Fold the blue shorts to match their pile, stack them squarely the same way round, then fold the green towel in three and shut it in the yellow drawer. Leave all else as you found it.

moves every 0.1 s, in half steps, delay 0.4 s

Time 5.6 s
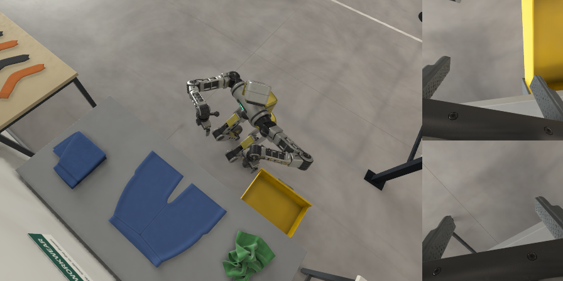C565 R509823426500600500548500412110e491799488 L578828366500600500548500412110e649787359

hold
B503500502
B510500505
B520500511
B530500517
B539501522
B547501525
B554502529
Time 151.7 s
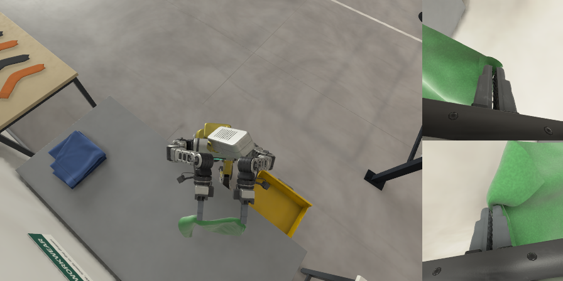C565 R500721276491538408503592538003e473756358 L541722271491539408497408461004e583757345

B500500425
B500500427
B500500430
B500500437
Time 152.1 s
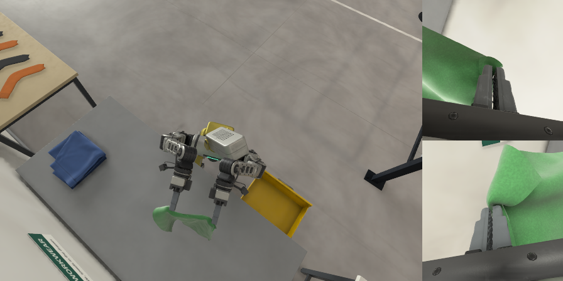C565 R472721286471538412511593536003e464756372 L511722272471539413488408463004e569757335

B500500445
B500500454
L502500498 B500500465
B500500477
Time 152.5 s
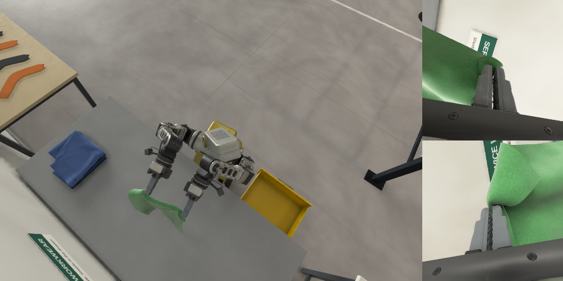C565 R449721301453538420519593533003e460756387 L485722279453539421481408466004e554757329

R502500498 B500500489
R502500496 L502500498
R502500498500500498500
L502500500
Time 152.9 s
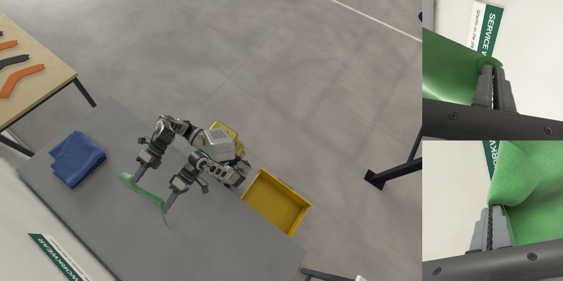C565 R439721311444538426522593531003e458756395 L471722285445539426477408469004e546757326

hold
hold
hold
hold
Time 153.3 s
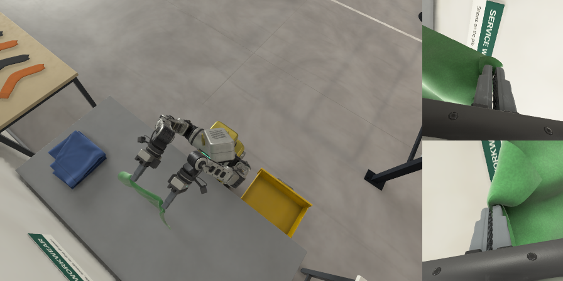C565 R439721311444538427523592531003e459756395 L471722285444539427477408469004e546757326

R500492500e500492500 L500492500e500492500
R500476500e500476500 L500476500e500476500
R502460500e506462497 L500460500e498462504
R502450500e515458494 L500450500e491456511
